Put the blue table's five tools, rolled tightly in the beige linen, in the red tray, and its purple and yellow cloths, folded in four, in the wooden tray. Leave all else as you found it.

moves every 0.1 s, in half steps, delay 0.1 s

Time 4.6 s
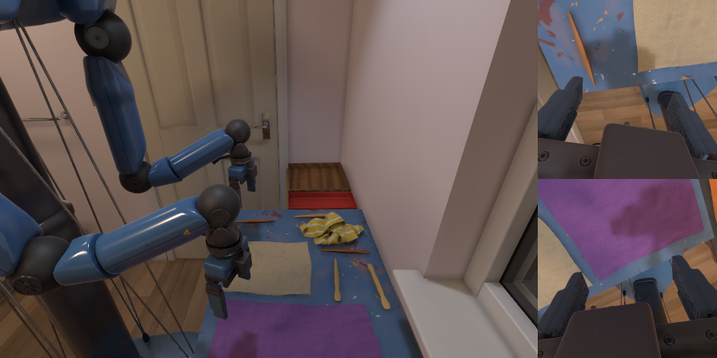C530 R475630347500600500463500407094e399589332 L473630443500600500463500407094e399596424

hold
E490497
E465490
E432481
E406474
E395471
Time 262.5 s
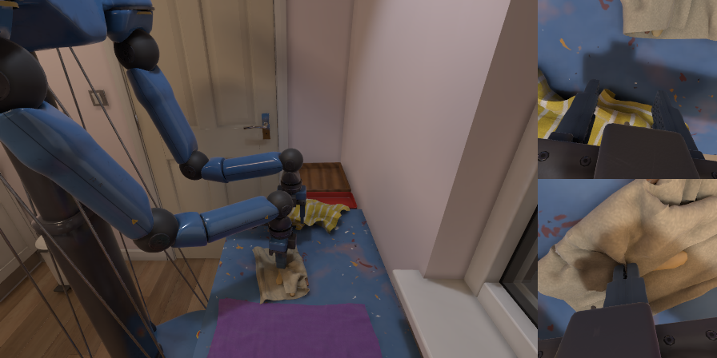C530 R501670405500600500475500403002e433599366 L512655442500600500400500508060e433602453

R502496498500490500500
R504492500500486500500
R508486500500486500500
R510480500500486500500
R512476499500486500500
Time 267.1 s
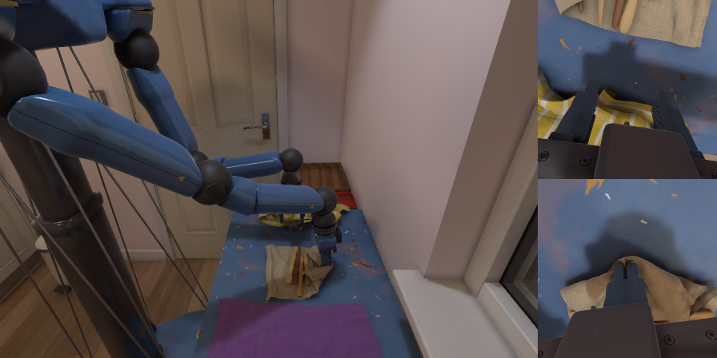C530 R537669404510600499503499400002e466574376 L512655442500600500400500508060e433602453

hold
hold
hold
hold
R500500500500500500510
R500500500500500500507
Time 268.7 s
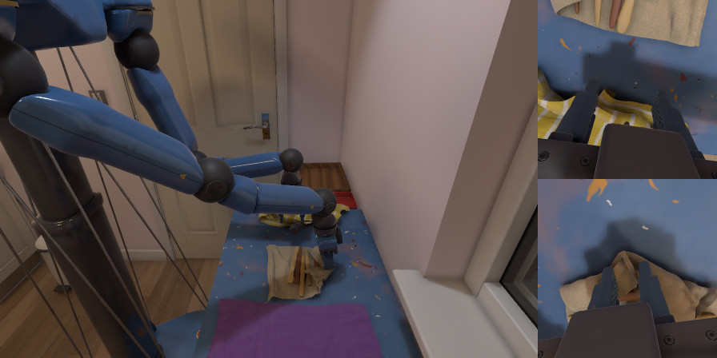C530 R537668405509600499504499400029e466574377 L512655442500600500400500508060e433602453

R498482498500492508503
R498472498500492508500
R498466496500492508500 L504498496500496500495
R498468494500490510500 L517496485500482500500
R498472494500488508503 L531494477500468500500
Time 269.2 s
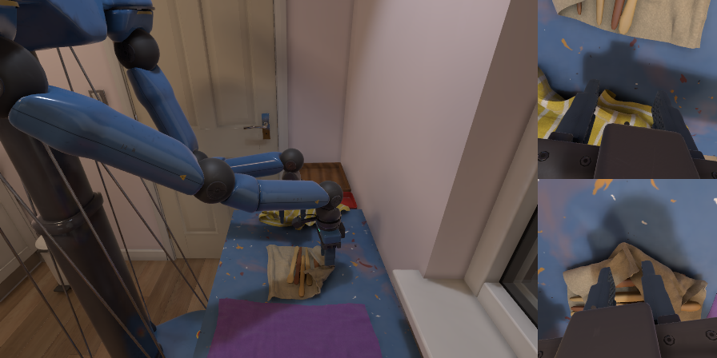C530 R537661404502600500512500401032e467574375 L514654440500600500400500502060e435602452

R498478492500480504500 L537494472500464500500
R496484490500472502500 L535494470500464500500
R494486490500468500500 L535494472500464500496
R493486488500468500500 L535494472500464500500
R489486484498468500500 L535492472500464500496
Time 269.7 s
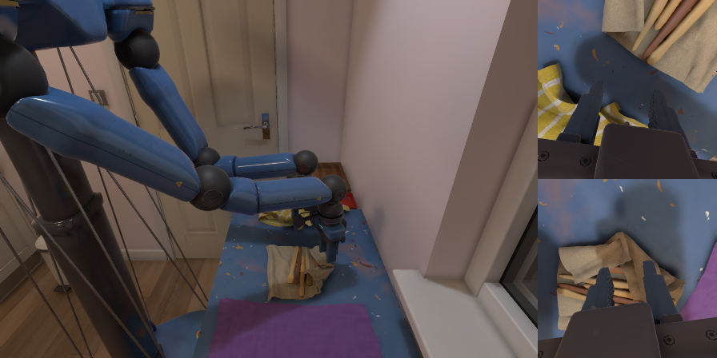C530 R535657401500600500537500407035e463579373 L524653433500600500406500467051e446597449

R489486484498468500503 L529492477500470500500
R487490483500468500500 L515496487500484500496
R485490481500468500500
R483490479500468500500 L500500500498500498497
R481492477500468500500
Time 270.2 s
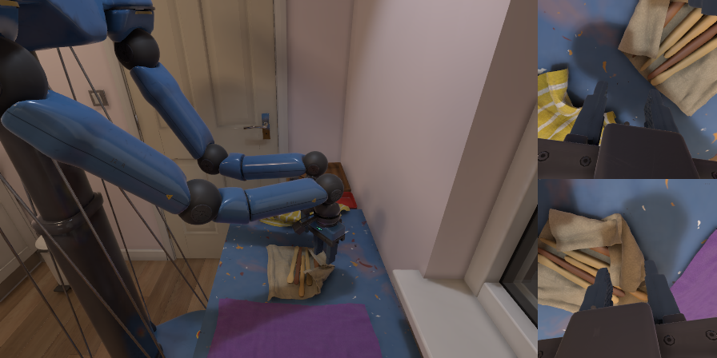C530 R532653396500600500564500423038e457585369 L528652429500600500411500453040e450595447

R479494475500470500500 L498498500500500500500
R481494473500470500500
R481496473500468502500
R481498477500472502503
R487500487500484500500
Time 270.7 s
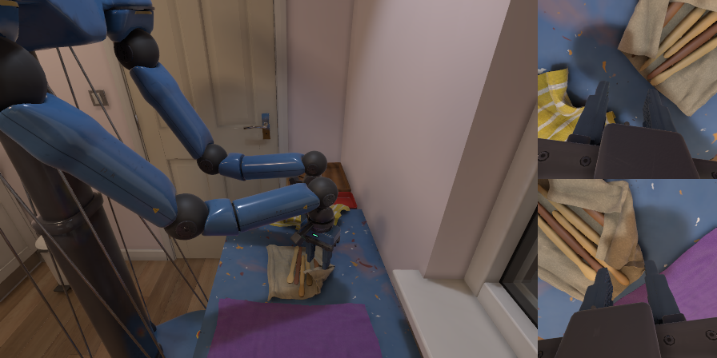C530 R526652389500600501584500445038e450591364 L528652429500600500412500453040e450595447

R496500496
hold
hold
hold
hold
hold
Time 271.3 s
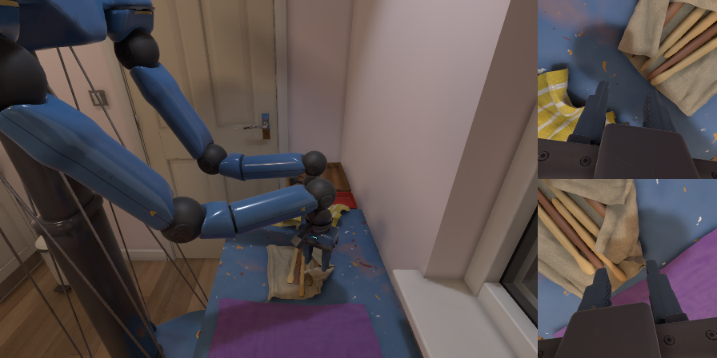C530 R526652388500600500585500447041e450591364 L528652429500600500411500453040e450595447

R500498500e500508500 L500498500e500508500
Re500518500 Le502516500
R500498500e500524500 Le502524500
Re500528500 Le502528500
Re500532500 Le504532500
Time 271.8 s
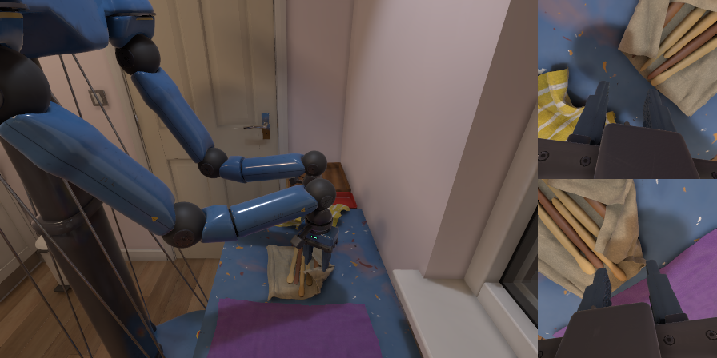C530 R526652388500600500585500447041e450596364 L528652429500600500411500453040e450600447

Re502534502 Le504534500
Re504532502 Le504532498
Re504530502 Le504528498
R500500500e502524502 L500500500e504524498
Re502516502 Le504516500
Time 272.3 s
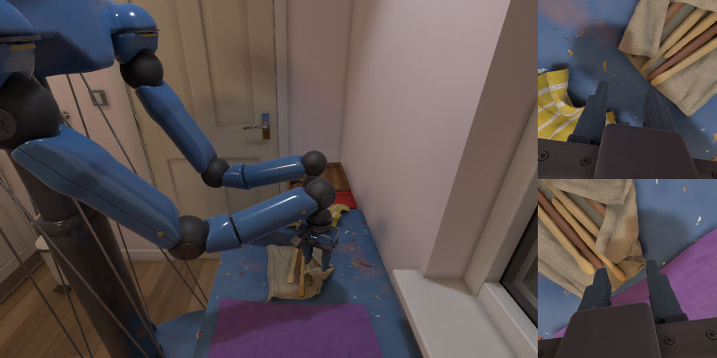C530 R526652388500600500585500447041e451605364 L528652429500600500411500453040e451608447

hold
hold
hold
hold
R498502494500516500500 L500506494500486500500
R497502488500530500500 L499512488500472500500
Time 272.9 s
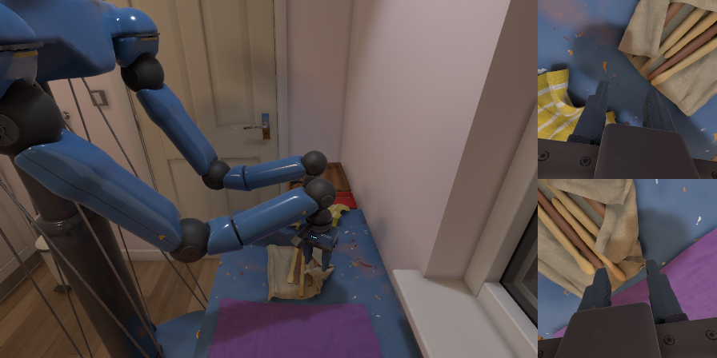C530 R526652388500600500582500443041e451606364 L528653429500600500414500450040e451609446

R497502486500534500500 L499512486500466500500
R497504488500534500500 L499510486500466500500
R497504488498534500500 L501510486500466500500
R497502488498532500500 L501512486500466500500
R497502488500532500500 L499512486500466500500
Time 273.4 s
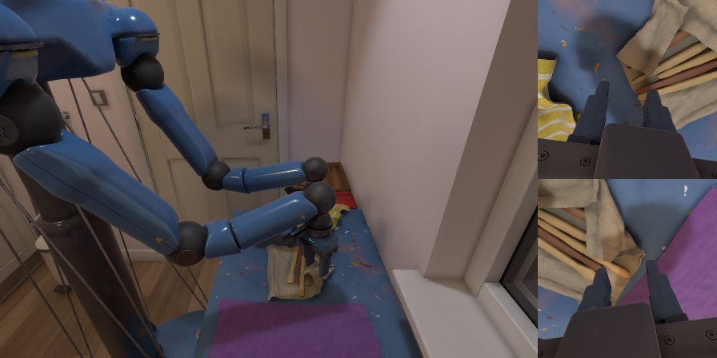C530 R525653384500600500559500419041e450607362 L528656425500600500435500424040e452609445

R497504486500534500503 L499512486500468500500
R497502486500534500500 L501510486500468498500
R497502488500534500500 L501510486500466500500
R497502488500534500500 L499512488500466500500
R497502488500532500500 L501512488500468500500
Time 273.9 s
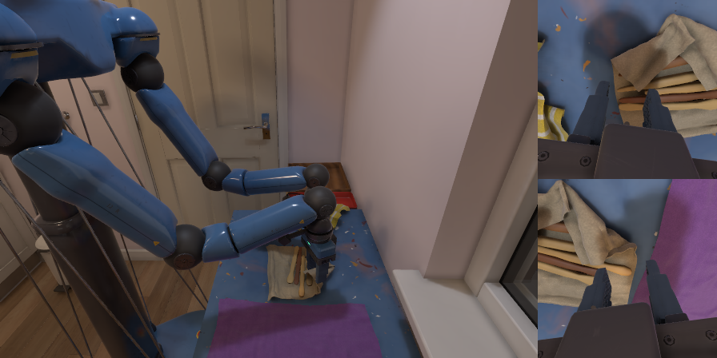C530 R525654381500600500529500404041e449608361 L528659421500600500463500407040e452608443

R497502488500532500500 L499512486500468500500
R497502486500534500500 L499510484500466500500
R497502486500534500500 L499512486500466500500
R497504488500530500500 L501510488500470500500
R500502494500518500500 L500506492500482500500
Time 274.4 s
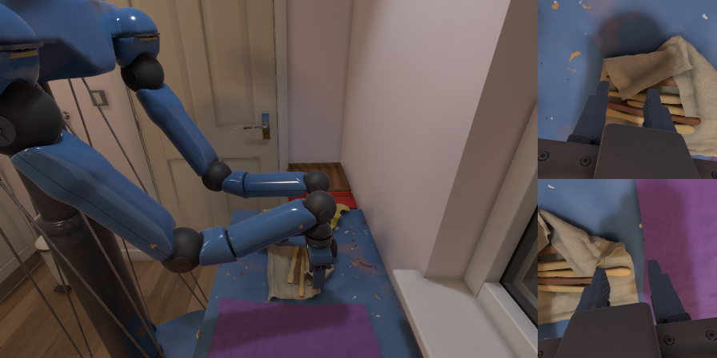C530 R524655377500600500498500400044e448608359 L528663417500600500493500400040e453607442

L500502498
hold
hold
L500506500
L500514500
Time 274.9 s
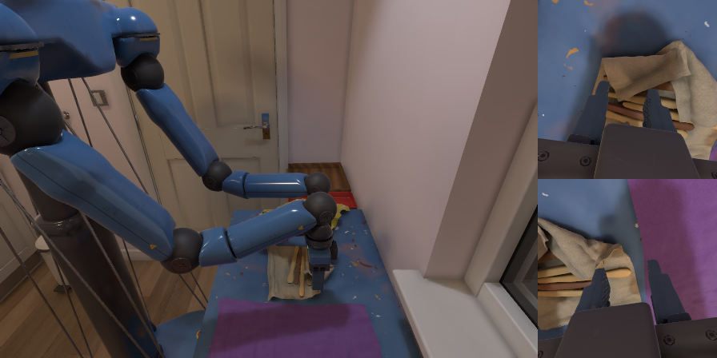C530 R524655377500600500496500400044e448608359 L529664417500600500496500400040e453607442

L498516500
L498516500
L500514500
L500512500
L500512500
